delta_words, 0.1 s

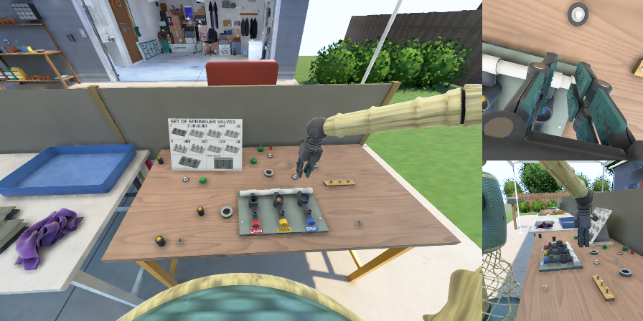R 297 543 547, 0 100 0, 100 0 1, 24. Base. Head 0 41. Camera 665, 0 65 76, 100 0 0

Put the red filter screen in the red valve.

R left 3 down 2 away 14 cw 9 open 6 B500500500
